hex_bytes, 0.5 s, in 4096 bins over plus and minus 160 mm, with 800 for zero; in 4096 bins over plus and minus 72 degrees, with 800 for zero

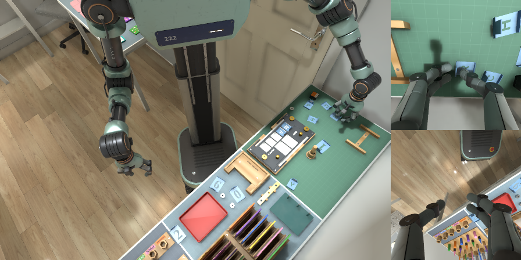R -298 866 323, 0 100 0, 99 0 12, 41, tips 0 -30 145, 12 28 147, -12 28 147. L 580 1038 628, 0 100 0, -65 0 76, 15, tips 0 16 145, 12 -16 147, -12 -16 147. Base. Camera 1069, -8 87 49, 100 10 0

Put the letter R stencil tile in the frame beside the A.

7FF7FC802800800800ABC80080080080080080080080080080A805835800800800F5C8007BF80080084E80180084E801800800800
